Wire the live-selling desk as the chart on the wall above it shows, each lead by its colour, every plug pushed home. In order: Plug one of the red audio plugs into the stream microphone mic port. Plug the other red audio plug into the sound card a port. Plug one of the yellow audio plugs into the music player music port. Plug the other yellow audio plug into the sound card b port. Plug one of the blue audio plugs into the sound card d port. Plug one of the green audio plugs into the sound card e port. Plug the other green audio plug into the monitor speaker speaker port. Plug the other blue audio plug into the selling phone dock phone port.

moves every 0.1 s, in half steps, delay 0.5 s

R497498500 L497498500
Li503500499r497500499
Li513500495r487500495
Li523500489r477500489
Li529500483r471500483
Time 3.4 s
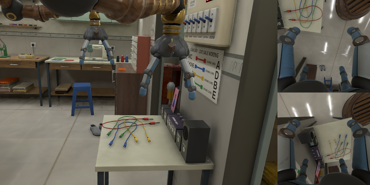C516 R527544434500600500438500579195t500390679i609500679m500609679r391500679e469480347 L443537549503600500447501415195t500610679i610500679m500390679r390500679e337477543

Li522500484r478500484
Li512500491r488500491
Li505500496r495500496
Li505500496r495500496
Lm500501500
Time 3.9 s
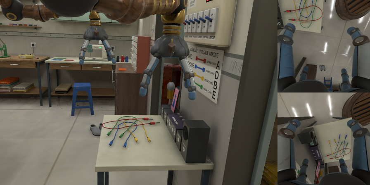C516 R527544434500600500438500579195t500390679i609500679m500609679r391500679e469480348 L443537549503600499447501415195t500610679i628500671m500390679r372500671e337477544

R487496497 L492502493500494497500t500494500m500506500
R471492496 L485510484497484495500t500488500m500512500
R455486485501500498500 L472518471495470490500t500489500m500512500
R441482470503500497500 L461526463493458486500t500491500m500511500
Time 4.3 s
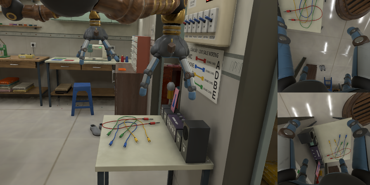C516 R527544434500600500438500579195t500390679i609500679m500609679r391500679e469480348 L443537549503600500447501415195t500610679i645500659m500390679r356500659e337477544

R446480453504500495500e453516454 L457526458495456485500t500494500m500511500e441562419
R457482439504500495500e471492430 L460526457498458485500t500495500m500511500e443552419
R468486430505500494500e489466409 L465526461499460486500t500495500m500511500e444536433
R472488428505500494500e499448398 L469526462498460487500t500493500m500511500e442520454
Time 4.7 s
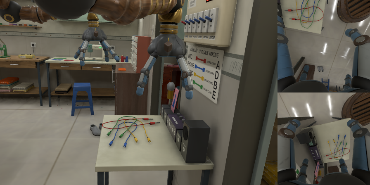C516 R522543433500600500438500579195t500390679i609500679m500609679r391500679e465483345 L441540546507600498458501409177t500599679i646500658m500402679r354500658e332482538

R472488428504500495500e492448403 L471524464498460487500t500492500m500511500e438508470
R468486424504500495500e464464413 L466526463501458487500t500492500m500511500e431500482
R463484418505500494500 L459528459502456486500t500492500m500512500e424490493
R465484427505500494500 L462524462502462486500t500492500m500512500e436486500
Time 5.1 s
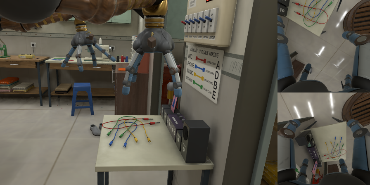C516 R513539423505600504438500579195t500390679i609500679m500609679r391500679e457484334 L433545538519598499487501401158t500592679i646500658m500414679r354500658e321493523

R472488447504500495500 L469518468502470489500t500492500m500512500e458488503
R481492457503500497500e471476457 L478516476502476491500t500492500m500512500e472490502
R484492460503500497500e496444444 L482516479501478493500t500491500m500512500e478490504
R484492457503500497500e518408428 L480516477502478494500t500489500m500513500e479490503
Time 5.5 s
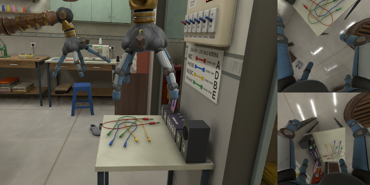C516 R507537406511599508439501579195t500390679i609500679m500609679r391500679e452475312 L427551529529596507520501402135t500582679i646500658m500427679r354500658e306495514

R481490455504500498500e527388426 L477516475504476493500t500488500m500513497e482492503
R477490453505500497500e527382433 L475516473505474491500t500488500m500513492e486494501
R475488452504500495500e520384443 L475516473505474491500t500487500m500511489e490496499
R477488456504500495500e515394455 L477514475505476494500t500487498m500512487e497496503
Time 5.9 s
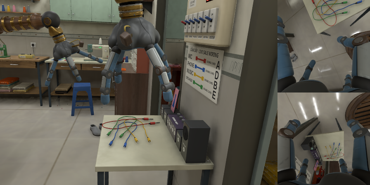C516 R502534394515598511439501579195t500390679i609500679m500609679r391500679e439471298 L421555523534592517542501409110t500571679i646500658m500442679r354500658e294493514

R479490463504500498500e513406466 L479514479505478494500t500487493m500511491e503498508
R487494478e510442482 L486510488503486497500t500488489m500511496e505500507
Re507478495 Lt500490489m500507499
L499500502500500500500t500488491m500506500
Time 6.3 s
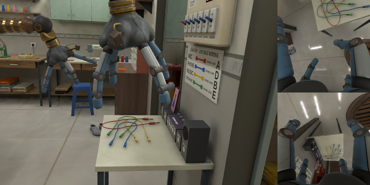C516 R498532383519597514439501579195t500390679i609500679m500609679r391500679e444442280 L417559517536589528561500421074t500554679i646500658m500461671r354500658e289491514

R497498500 Lt500490495m500506500
L496498499t500493497
Lt500495499
Lt500496499
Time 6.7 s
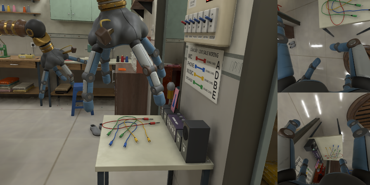C516 R496531378520597516439500579195t500390679i609500679m500609679r391500679e446429275 L414561514535587534570500428047t500539670i646500658m500472663r354500658e289490516

R494496500 L494498500t500496500
L494498500t500499500m500501499
Lt500498499i497500502m500504497r503500502
L497498500t500499500i500500499m500501499r500500499
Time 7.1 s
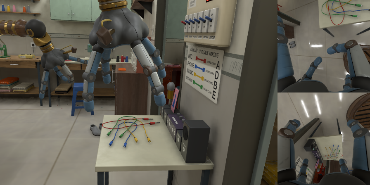C516 R496531378520597516439500579195t500390679i609500679m500609679r391500679e446429275 L414561514535587534570500428029t500527663i646500658m500478663r354500658e289490516

Lt500498500i501500499m500499500r499500499
hold
Lm500498501 B505503494
B513509485
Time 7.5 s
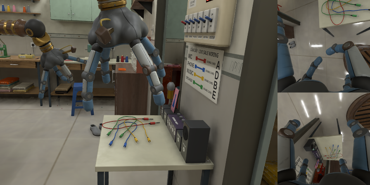C516 R495531378520597516439500579195t500390679i609500679m500609679r391500679e446428275 L414561514535587534570500428024t500523663i645500658m500480662r355500658e288490516

B521516474
B529522464
B538527456
B544531449
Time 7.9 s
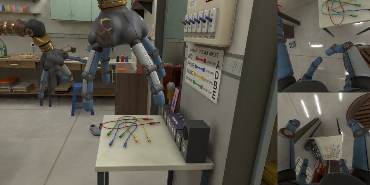C516 R495531377520597516439500580195t500390679i609500679m500609679r391500679e446428275 L415560514535587534569500428022t500521662i646500657m500479662r354500657e290490517

B548534443
B552535439
B554536437
R500500497 B553535436
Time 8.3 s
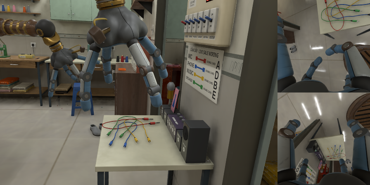C516 R495531376521597514446500584195t500390679i609500679m500609679r391500679e439429278 L427560519538587531563500422023t500521662i646500657m500479663r354500657e300490530

B551534438
B548533443
B543530449
B536526456
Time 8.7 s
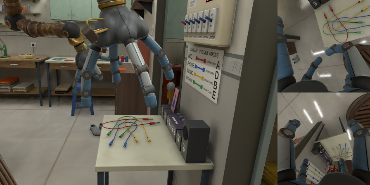C516 R497531376523597510462500593195t500390679i609500679m500609679r391500679e424429289 L455561529543587523548500412023t500521662i646500657m500479663r354500657e330490561

B529521464
B521516474
B513509485
hold
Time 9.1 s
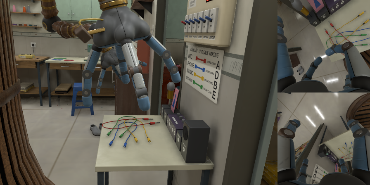C516 R498531374525597505482500598195t500390679i609500679m500609679r391500679e407428305 L488561532546588514529500404023t500521662i646500657m500479663r354500657e378490591

hold
hold
hold
hold
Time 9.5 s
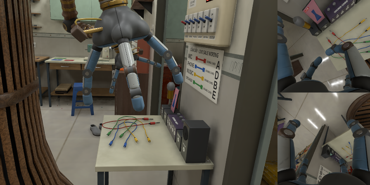C516 R499531374525597503490500600195t500390679i609500679m500609679r391500679e402428311 L501561532547588510521500402023t500521662i646500657m500479663r354500657e394490599

hold
hold
hold
hold
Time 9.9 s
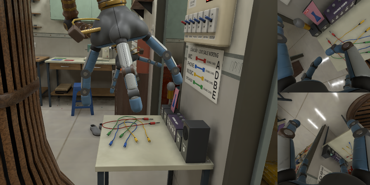C516 R498531372525597503490500600195t500390679i609500679m500609679r391500679e402428312 L501560531548587510521500402023t500521662i646500657m500479663r354500657e397490600

hold
R497504503e503508500 L499506502e501506498
R499518504e503520500 L499520502e501520498
R500534503e503534500 L499534502e500534500
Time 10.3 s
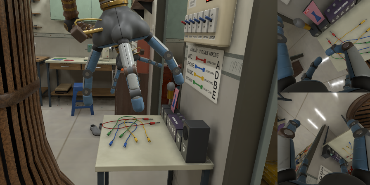C516 R499531373525597503490500600195t500390679i609500679m500609679r391500679e402428312 L502561532547587510521500402023t500521662i646500657m500479663r354500657e397490600

R499544502e502544501 L497546503e500540500
R496546502e502546501 L497546503e500542500
R496544502e500544500 L499542502e501542498
R497538503e500542500 L499540502e501542498
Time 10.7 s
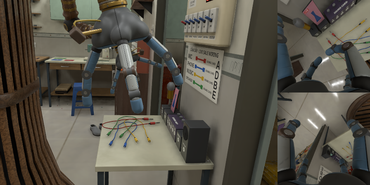C516 R498533373525597503490500600195t500390679i609500679m500609679r391500679e402430312 L502563531548587510521500402023t500521662i646500657m500479663r354500657e397492600

R497536503e503540500 L497540500e500540500
R497530503e501536498 L497532503e500540500
R499516502e501522498 L497516503e500530500
hold
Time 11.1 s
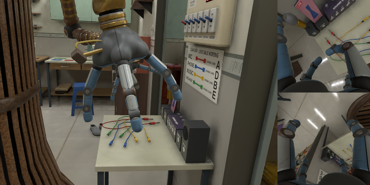C516 R499544373525597503490500600195t500390679i609500679m500609679r391500679e402440312 L502573531548587510521500402023t500521662i646500657m500479663r354500657e397501600

hold
hold
hold
Li502500498r498500498
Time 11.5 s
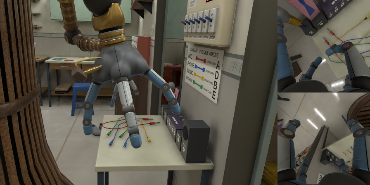C516 R499550373525597503490500600195t500390679i609500679m500609679r391500679e402448312 L502580531548587510521500402023t500521662i646500657m500479663r354500657e397509600

Li497500502r503500502
Li487500510r513500510
Li487500510r513500510
Li486500510r514500510
Li486500509r514500509
Li485500508r515500508
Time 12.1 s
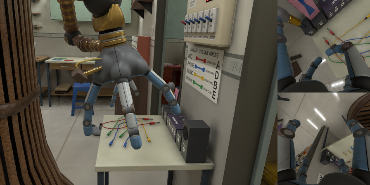C516 R499550373525597503490500600195t500390679i609500679m500609679r391500679e402448312 L502580531548587510521500402023t500521662i647500657m500479663r353500657e397509600

Li485500508r515500508
Li485500507r515500507
Li485500506r515500506
Li484500506r516500506
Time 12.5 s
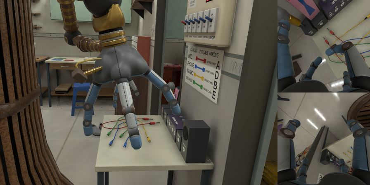C516 R499550373525597503490500600195t500390679i609500679m500609679r391500679e402448312 L502580531548587510521500402023t500521662i631500668m500479663r369500668e397509600

Li484500505r516500505
Li484500504r516500504
Li484500503r516500503
L500500503i484500503r516500503
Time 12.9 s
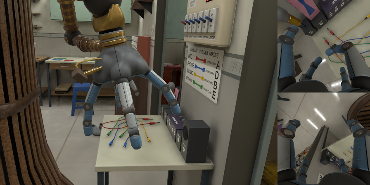C516 R499550373525597503490500600195t500390679i609500679m500609679r391500679e402448312 L502580531547587510521500402023t500521662i610500679m500479663r390500679e397509600

Li484500502r516500502
Li484500501r516500501
L499500502i484500501r514500500
Li484500500r511500500
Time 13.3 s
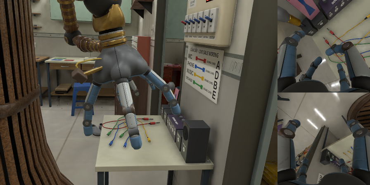C516 R499550373525597503490500600195t500390679i609500679m500609679r391500679e402448312 L502580531548587510521500402023t500521662i590500685m500479663r410500685e397509600

Li484500499r509500499
Li484500498r507500499
L497504500i484500498r505500499e512494511
L497508500498500499500i484500497r505500498e518488519
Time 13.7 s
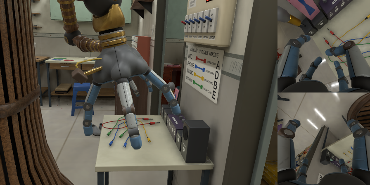C516 R499550373525597503490500600195t500390679i609500679m500609679r391500679e402448312 L502580532548587510521500402023t500521663i573500687m500479663r427500687e397509600

R497498503 L500512500497500497500i485500496r504500498e515488519
L498518499495502496500i485500496r504500498e508492515
L497524500495502496500i485500495r505500498e499494510
L497526500494502495500i485500494r505500498
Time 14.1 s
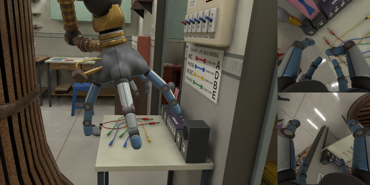C516 R499550373525597503490500600195t500390679i609500679m500609679r391500679e402448312 L502580532548587510521500402023t500521663i553500686m500479663r438500686e397509600

L498526499494502495500i486500494r505500498
L498528499494502495500i486500493r505500498
L500528497494502495500i487500493r504500498
L498524499494502495500i487500492r503500498
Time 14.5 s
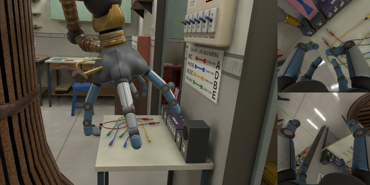C516 R499550373525597503490500600195t500390679i609500679m500609679r391500679e402448312 L502584531549587508520497402023t500521663i534500681m500479663r444500683e400507603

L498518499i487500491
L497514500497500497500i488500491r501500499
L497508500497500497500i488500491
L499504502i489500490e505496507
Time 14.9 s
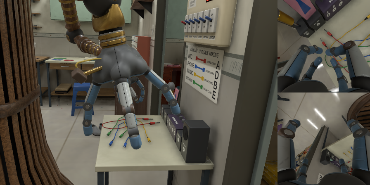C516 R498550373525597503490500600195t500390679i609500679m500609679r391500679e402448312 L502590530553585504519493402023t500521663i516500673m500479663r450500681e398506604

Li489500490
Li490500489
Li491500489
Li491500489
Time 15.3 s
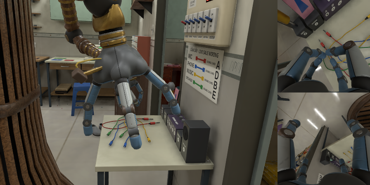C516 R499550373525597503490500600195t500390679i609500679m500609679r391500679e402448312 L503594530555584501518490402023t500521663i501500663m500479663r453500679e397506603

Li492500488r506500501
Li492500488
Li493500488r514500495
Li494500489r514500495
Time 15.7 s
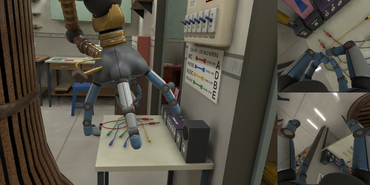C516 R499550373525597503490500600195t500390679i609500679m500609679r391500679e402448312 L503595530555583501518489402023t500521663i487500650m500479663r453500679e398506604

Li497500491r514500495
Li498500493r513500494
Li500500494r513500493
Li500500495r513500493
